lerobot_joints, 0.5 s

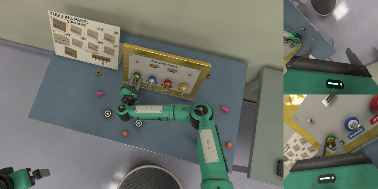R joints 64 26 -93 84 -3 -96 -40, 739 -235 182, 73 -62 -30, -67 -56 -49, 31. L joints 152 46 -117 107 134 -99 55, 441 238 634, 0 0 -100, 0 100 0, 110. Torso joints 809. Base. Camera 371 -102 1324, 24 -11 -97, -42 -91 0
{"right_j1.pos": 64.1, "right_j2.pos": 26.2, "right_j3.pos": -93.2, "right_j4.pos": 83.9, "right_j5.pos": -2.5, "right_j6.pos": -96.0, "right_j7.pos": -39.8, "right_grip.pos": 28, "left_j1.pos": 151.7, "left_j2.pos": 46.2, "left_j3.pos": -116.5, "left_j4.pos": 107.3, "left_j5.pos": 134.2, "left_j6.pos": -99.1, "left_j7.pos": 54.8, "left_grip.pos": 100, "t1.pos": 809.4, "forward.pos": 0.0, "left.pos": 0.0, "turn_left.pos": 0.0}

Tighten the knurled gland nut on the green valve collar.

{"right_j1.pos": 53.3, "right_j2.pos": 25.3, "right_j3.pos": -76.9, "right_j4.pos": 84.2, "right_j5.pos": -13.8, "right_j6.pos": -94.4, "right_j7.pos": 10.3, "right_grip.pos": 0, "left_j1.pos": 151.8, "left_j2.pos": 46.2, "left_j3.pos": -116.5, "left_j4.pos": 107.2, "left_j5.pos": 134.3, "left_j6.pos": -99.3, "left_j7.pos": 54.7, "left_grip.pos": 100, "t1.pos": 808.0, "forward.pos": 0.0, "left.pos": 0.0, "turn_left.pos": 0.0}
